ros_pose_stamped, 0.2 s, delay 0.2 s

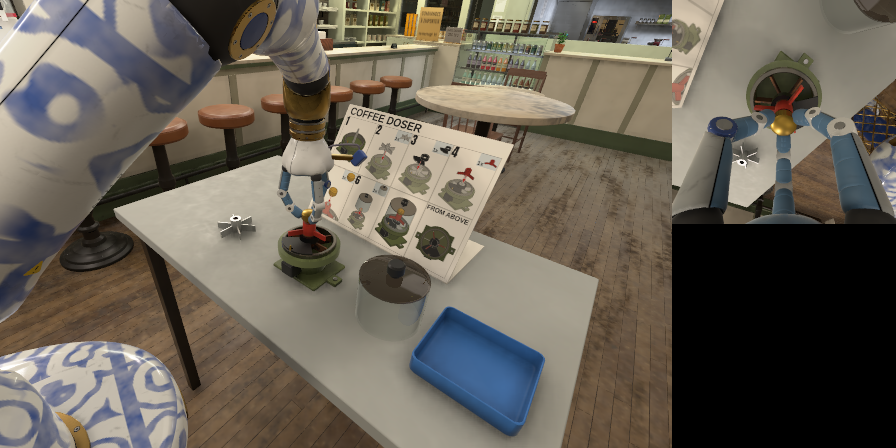R 535 178 957, 1 -1 -100, -96 -29 -1, 23, tips 0 -20 146, 17 10 146, -17 9 146. Base. Camera 220 -279 1280, 55 65 -53, 78 -62 4
pose: {position: {x: 0.5352, y: 0.1779, z: 0.9575}, orientation: {x: -0.802, y: 0.598, z: -0.007, w: 0.002}}
gripper: {position: 0.0231}
thumb: {thumb_x: 0.0000, thumb_y: -0.0202, thumb_z: 0.1464}
index: {index_x: 0.0171, index_y: 0.0095, index_z: 0.1465}
middle: {middle_x: -0.0166, middle_y: 0.0090, middle_z: 0.1458}
base: {forward: 0.0000, left: 0.0000, turn_left: 0.000}

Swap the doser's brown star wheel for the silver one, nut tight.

pose: {position: {x: 0.5354, y: 0.1774, z: 0.9567}, orientation: {x: -0.720, y: 0.694, z: -0.006, w: 0.000}}
gripper: {position: 0.0275}
thumb: {thumb_x: 0.0000, thumb_y: -0.0227, thumb_z: 0.1463}
index: {index_x: 0.0185, index_y: 0.0102, index_z: 0.1468}
middle: {middle_x: -0.0190, middle_y: 0.0105, middle_z: 0.1458}
base: {forward: -0.0001, left: 0.0000, turn_left: 0.000}
